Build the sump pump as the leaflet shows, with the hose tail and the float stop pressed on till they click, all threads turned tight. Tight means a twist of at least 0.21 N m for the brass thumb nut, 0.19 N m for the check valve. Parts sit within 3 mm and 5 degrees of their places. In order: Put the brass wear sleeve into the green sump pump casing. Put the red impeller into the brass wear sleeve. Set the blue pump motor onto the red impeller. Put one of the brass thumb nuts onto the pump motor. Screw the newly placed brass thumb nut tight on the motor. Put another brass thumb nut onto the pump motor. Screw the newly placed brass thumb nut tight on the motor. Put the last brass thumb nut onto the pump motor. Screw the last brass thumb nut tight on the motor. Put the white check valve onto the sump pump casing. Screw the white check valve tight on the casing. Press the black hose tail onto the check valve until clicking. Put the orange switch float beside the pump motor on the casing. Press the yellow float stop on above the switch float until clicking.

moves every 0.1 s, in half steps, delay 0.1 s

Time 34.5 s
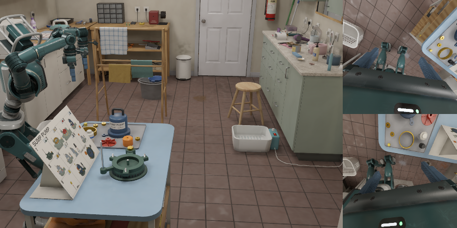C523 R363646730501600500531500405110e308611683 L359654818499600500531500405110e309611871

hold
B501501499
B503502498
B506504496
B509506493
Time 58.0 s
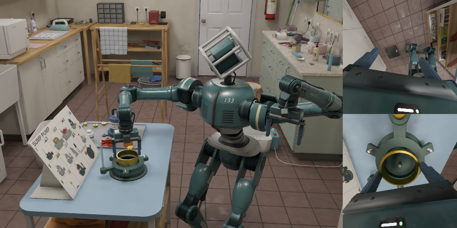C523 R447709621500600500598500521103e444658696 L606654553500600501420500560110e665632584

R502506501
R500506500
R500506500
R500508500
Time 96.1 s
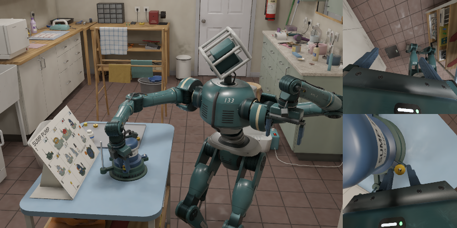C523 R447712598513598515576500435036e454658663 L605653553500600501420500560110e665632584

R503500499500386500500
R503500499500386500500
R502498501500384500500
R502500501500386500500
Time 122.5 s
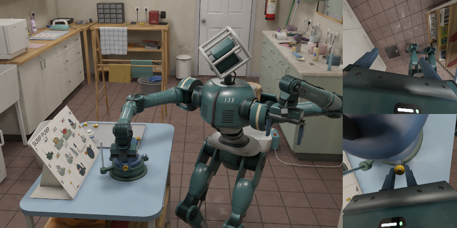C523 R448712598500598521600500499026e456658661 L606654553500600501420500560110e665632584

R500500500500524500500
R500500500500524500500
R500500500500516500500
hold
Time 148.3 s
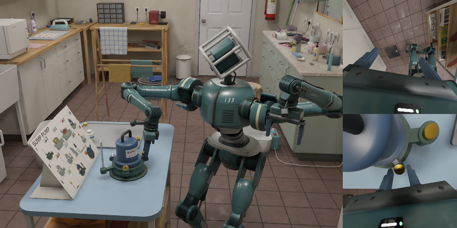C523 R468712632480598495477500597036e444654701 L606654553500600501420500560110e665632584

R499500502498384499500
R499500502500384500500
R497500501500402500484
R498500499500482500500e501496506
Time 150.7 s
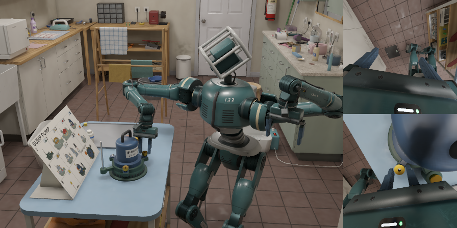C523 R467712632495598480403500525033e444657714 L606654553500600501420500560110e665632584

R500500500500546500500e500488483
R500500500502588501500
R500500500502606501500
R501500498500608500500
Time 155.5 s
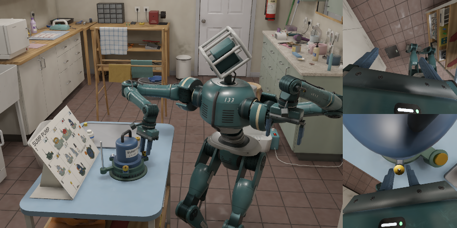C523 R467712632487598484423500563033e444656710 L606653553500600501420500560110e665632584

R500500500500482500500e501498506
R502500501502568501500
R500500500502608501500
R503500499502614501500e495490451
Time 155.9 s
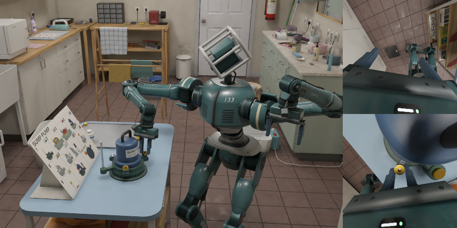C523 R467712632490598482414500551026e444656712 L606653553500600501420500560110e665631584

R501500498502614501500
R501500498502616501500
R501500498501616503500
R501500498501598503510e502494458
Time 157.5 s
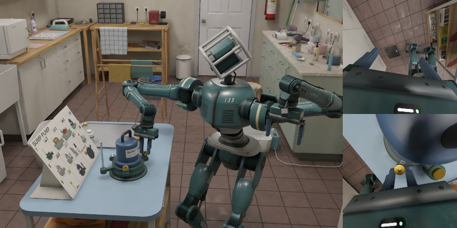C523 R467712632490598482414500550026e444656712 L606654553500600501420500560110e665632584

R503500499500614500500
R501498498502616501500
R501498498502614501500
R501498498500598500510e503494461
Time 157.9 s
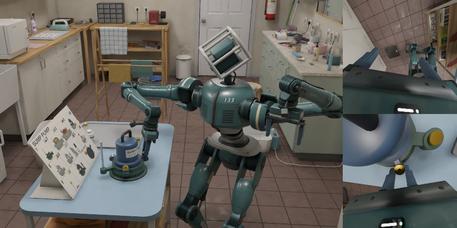C523 R467712632480598496483500599026e444655700 L605654553500600501420500560110e665632584

R503498499500518500507
R502498501500432500500
R498500503498392499500
R498502503498386499500
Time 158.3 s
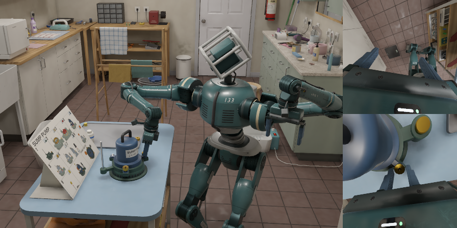C523 R468712632479598500499500600033e444654698 L606654553500600501420500560110e665632584

R499500502500384500500e502500554
R497500501500386500500
R497500501500396500500
R499502502500410500500
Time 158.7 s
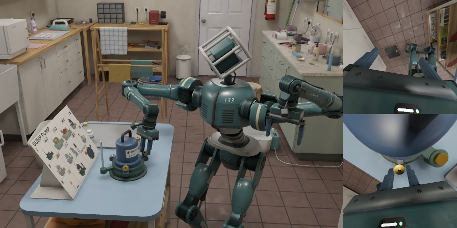C523 R467712632487598484423500564033e444655710 L606654553500600501420500560110e665632584

R498500499500446500500
R498498499500482500500
R500500500
R502500501500500500500
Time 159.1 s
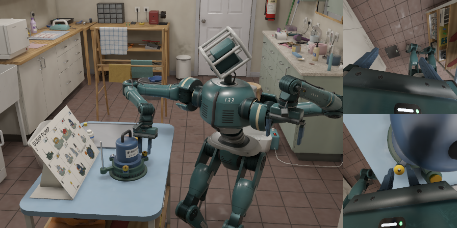C523 R467712632494598480403500526033e444656714 L606654553500600501420500560110e665632584

R502500501500508500484
R500500500500546500500
R503502499500586500500e496490471
R501502498500604500500
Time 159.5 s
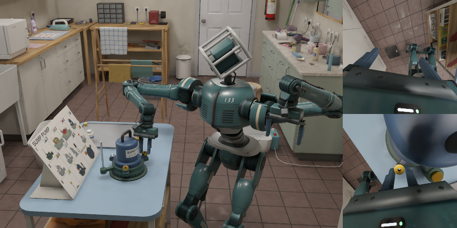C523 R467712632492598481408500540027e444656713 L606654553500600501420500560110e665632584

R501502498502610501500
R501500498502610501500
R501500498500608500500
R501500498500610500500e502496451
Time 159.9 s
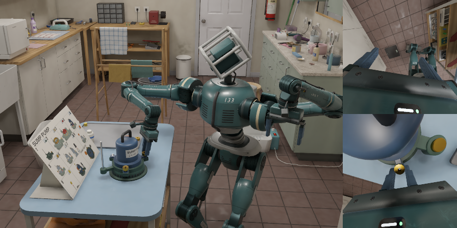C523 R468712632480598493466500594027e444655703 L606654553500600501420500560110e665632584

R501500498500594500510
R500500500500514500506
R499500502500430500500
R498500503500392500500e500498543
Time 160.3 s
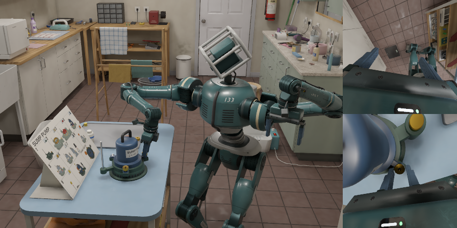C523 R468712632480598504517500598033e444655696 L606654553500600501420500560110e665632584

R499500502498384499500
R499500502498386499500
R499500502500386500500
R497500501500384500500
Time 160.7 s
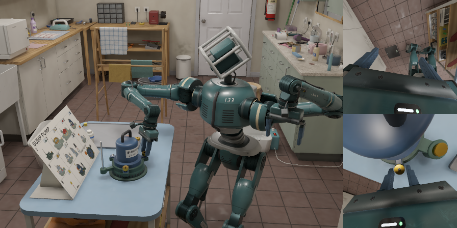C523 R467712632484598487439500579033e444655707 L606654553500600501420500560110e665632584

R497500501500402500485e505498535
R500500500500482500500
R503500499500570500500
R501500498502608501500
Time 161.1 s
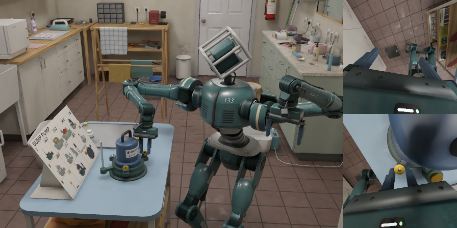C523 R467712632493598480406500533027e444656714 L606654553500600501420500560110e665632584

R501498498502614501500
R501498498500616500500e498490446
R501498498499614502500
R501498498501614503500
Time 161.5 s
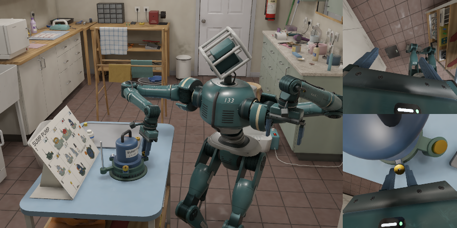C523 R468712632481598492462500593027e444655703 L606653553500600501420500560110e665632584

R501498498502600501510
R500498500500518500506
R501498503498430499500e500496529
R499500504498394499500
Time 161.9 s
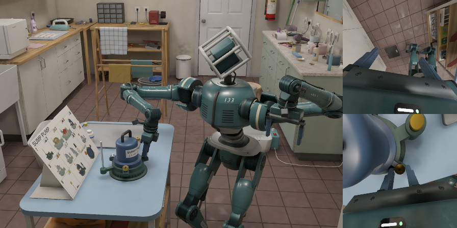C523 R468712632480598504517500599033e444655696 L606654553500600501420500560110e665632584

R499500502500386500500
R499502502500386500500
R499502502498386499500
R497500501498386499500e506498548
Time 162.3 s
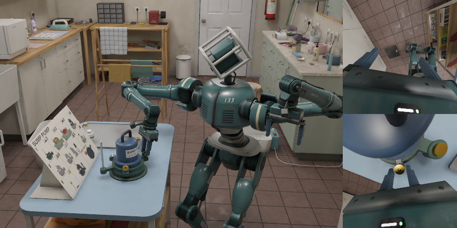C523 R467712632484598487438500579033e444656707 L606654553500600501420500560110e665632584

R497500501500402500484
R498498499500482500500
R503500499502568501500
R501500498502606501500
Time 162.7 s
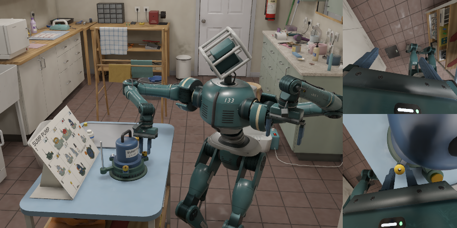C523 R467712632494598480406501534027e444656714 L606654553500600501420500560110e665632584

R503500499502614501500
R501500498500616500500
R501500498500618500500e499492448
R500500500500486500500
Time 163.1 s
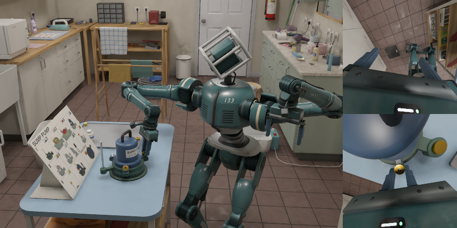C523 R468712632481598492461500592027e444655703 L606654553500600501420500560110e665632584

hold
hold
hold
hold
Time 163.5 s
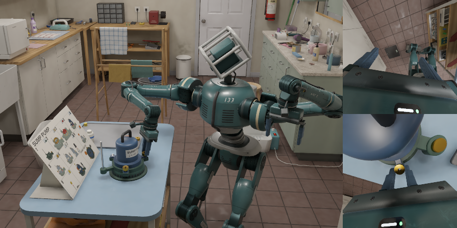C523 R468712632481598491456500590026e444655704 L606654553500600501420500560110e665632584

R500500500502510501500
R500500500502520501500
R500500500500518500500
hold
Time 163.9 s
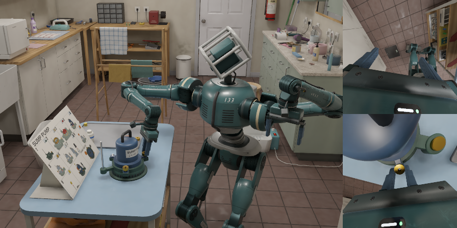C523 R468712632480598492461499592027e444655703 L606654553500600501420500560110e665632584

hold
R500500500500504500510
R500500500500502500506
hold
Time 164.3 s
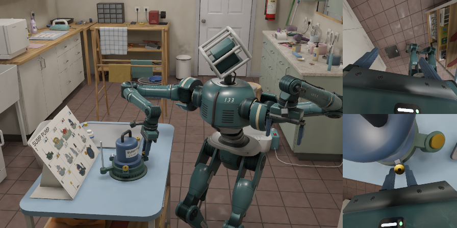C523 R468712632480598493465500594031e444655703 L606654553500600501420500560110e665632584

hold
R500498500
R500484500
R499470504501502498505
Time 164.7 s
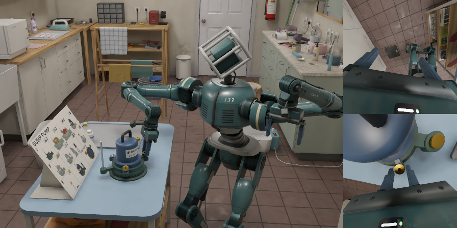C523 R468712632481598493465500594032e444655702 L606654553500600501420500560110e665632584

R497470529501502496500
R491478556503504492500
R485490579503506488500
R481502591506508485500
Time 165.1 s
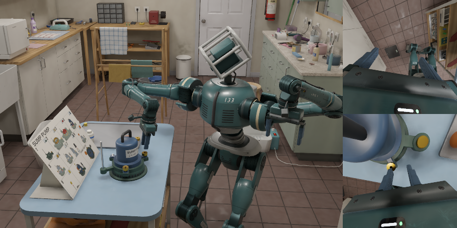C523 R466706641485599495467500594037e444654710 L606654553500600501420500560110e665632584

R481508596506508480500
R480512597507510478500
R478514596507510476500
R478516596507510476500
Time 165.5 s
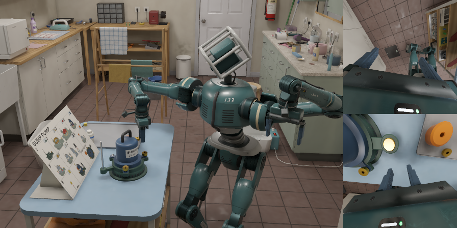C523 R461708662500600500474500597037e450657734 L606654553500600501420500560110e665632584

R479518595506510477500
R479520595506510477500e557516570
R479520595505510479500e556514560
R478522589505508482500e552512552
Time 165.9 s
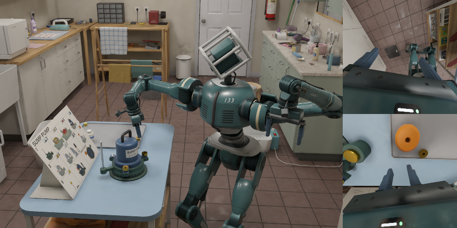C523 R456712683518598503481500598037e462661753 L606654553500600501420500560110e665632584

R482524577503506485500e543508539
R486526560502506489500
R490524539502504494500
R494522523502502497500
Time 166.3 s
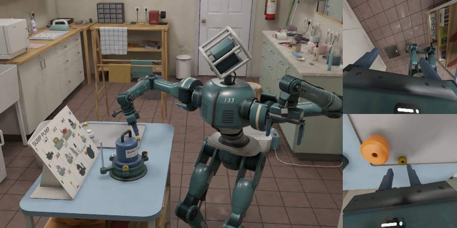C523 R452718699528596504486500599037e472663762 L606653553500600501420500560110e665632584

hold
R499504502
hold
hold
R499510497500498500500
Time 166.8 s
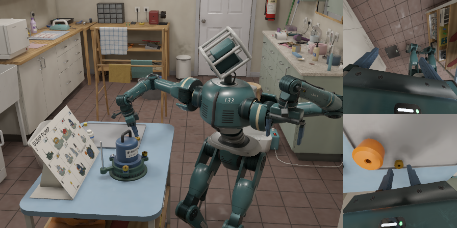C523 R451720701529596504487499599037e473662763 L606654553500600501420500560110e665632584

R498520496500496500500
R497526498
R500528500
R500524500
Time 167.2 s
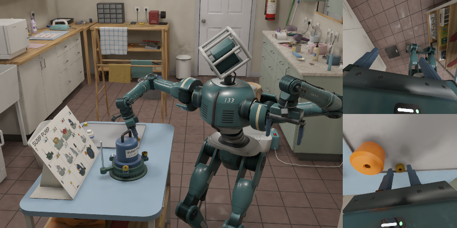C523 R451724700529596505485499599037e471662762 L606654553500600501420500560110e665632584

R500516500
R500508500
hold
hold
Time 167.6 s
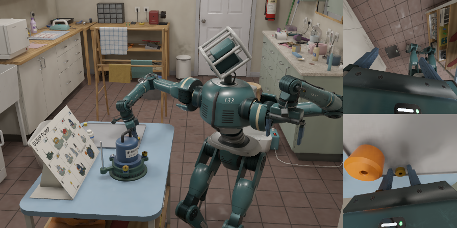C523 R451727700529596505485499599037e471662762 L606654553500600501420500560110e665632584

R500500500499500502480
hold
hold
hold
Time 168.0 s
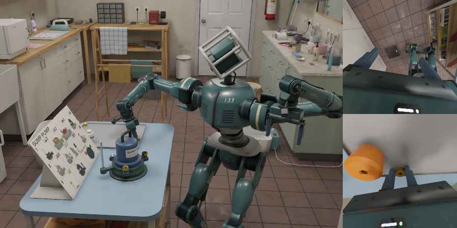C523 R451727700528596505485500599027e471662762 L606654553500600501420500560110e665632584

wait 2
R500484500
R499466494
R502452475500498500500
R503446449
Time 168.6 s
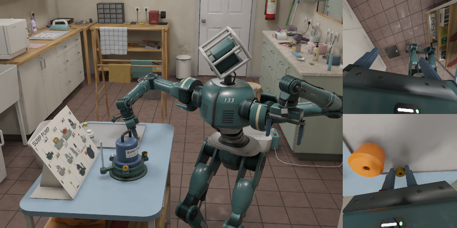C523 R451724700528596505485500599027e472662763 L606654553500600501420500560110e665632584

R500450425501496498500
R495456407
R487466402500496500500
R482472398498494499500
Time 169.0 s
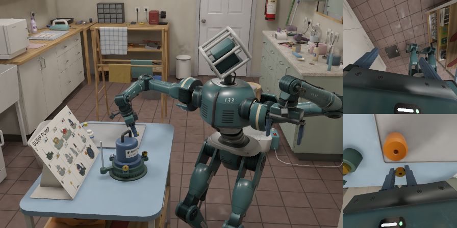C523 R451713684529596506483499598027e461661752 L606654553500600501420500560110e665632584

R474478400498494499500
R465480399e453484403
R458484401499496502500e461482401
R450486406499494502500e470482402
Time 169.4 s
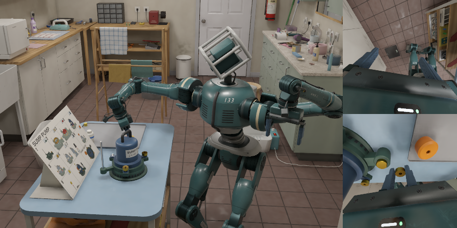C523 R446707662529595507479500598027e449658731 L606653553500600501420500560110e665632584

R443490410
R436494416499496502500
R440502428
R446508444499498502500
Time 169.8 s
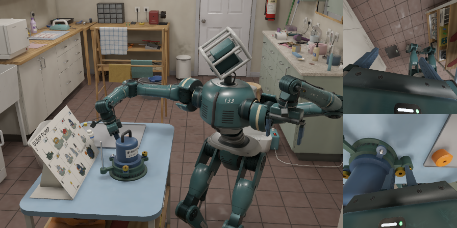C523 R434705641529595507475500597027e444655708 L606653553500600501420500560110e665632584

R461514464
R477518480
R490514493
R496506499500498500500
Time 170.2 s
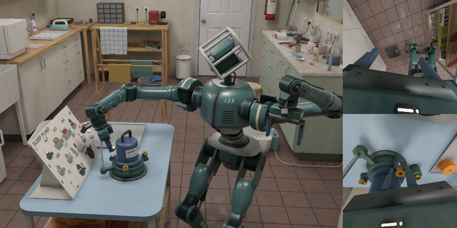C523 R427707632529595507475500597027e444656695 L606654553500600501420500560110e665632584

hold
hold
R503502502
R508504503
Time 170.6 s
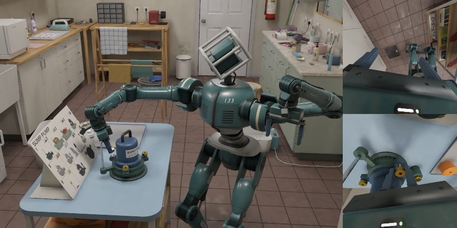C523 R426708632529595508474500596027e444656695 L606654553500600501420500560110e665632584

R506508502
R503510499
R500512500
R500512500
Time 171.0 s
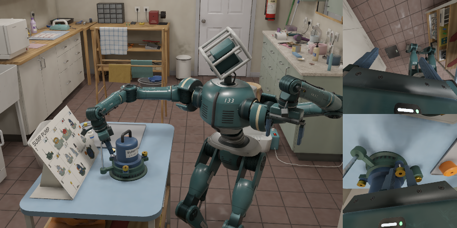C523 R427710632529595508474500597027e444657696 L606654553500600501420500560110e665632584

R500510500
R500508500500508500500
R501506503500548500500
R499502504500588500500e498496552
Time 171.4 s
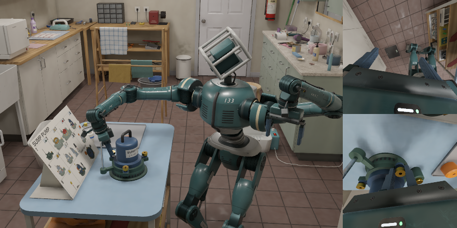C523 R427712632529596507476500597027e444658696 L606654553500600501420500560110e665632584

R501502506500604500500
R502502504502610501500
R502502504503610499500
R502504504501610498500
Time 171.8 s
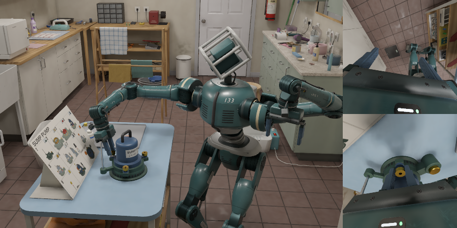C523 R427712632525596485548501588026e444657709 L606654553500600501420500560110e665632584

R503504502501608498500
R503504502501602498500
R503504502501562498500
R502504501501524498500
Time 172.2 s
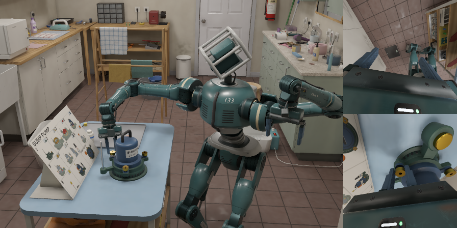C523 R428712633509595472594501534026e446658721 L606654553500600501420500560110e665632584

hold
hold
R499502502503452499510e497494483
R497502501502406501506
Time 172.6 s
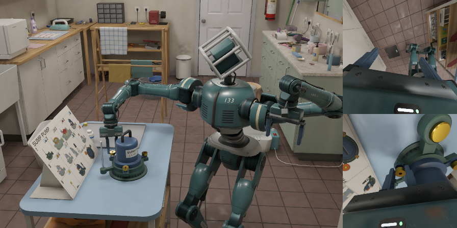C523 R428712633504595470599500515026e446658722 L606654553500600501420500560110e665632584

R495500497500390500500
R498500496498386499500
R498500496498384499500
R498500496500388500500e495496429
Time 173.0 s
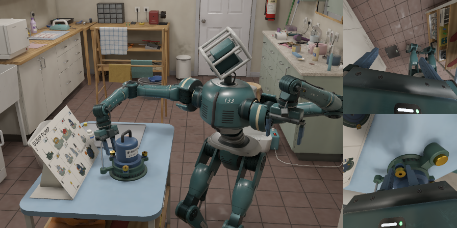C523 R427712633521596480569500573032e444658712 L606653553500600501420500560110e665632584

R501500496500386500500
R501498496500396500485
R500502500500474500500
R499500504500564500500
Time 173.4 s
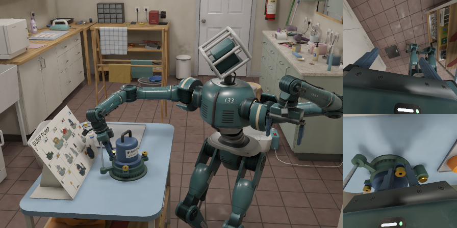C523 R427712632529595505481500598029e444658697 L606654553500600501420500560110e665632584

R499502504501608503500e502494569
R501502506502618501500
R502502504500620500500
R502502504500618500500
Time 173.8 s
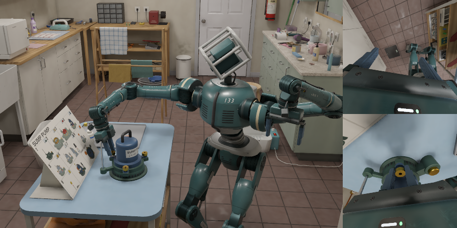C523 R427712632526596486545501589026e444657708 L606654553500600501420500560110e665632584

R502502504501614498500
R502502504501608498510
R502502501501544498506
R500500500501454498500
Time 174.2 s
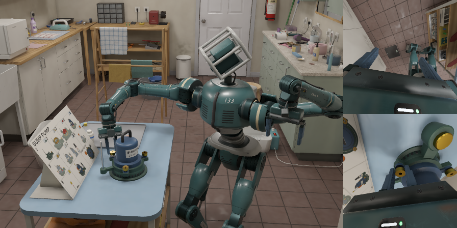C523 R428712633506596471597501524030e446658721 L606654553500600501420500560110e665632584

R497498498500404500500e491498460
R497500498498388499500
R498498496498384499500
R499500494500382500500e493494425
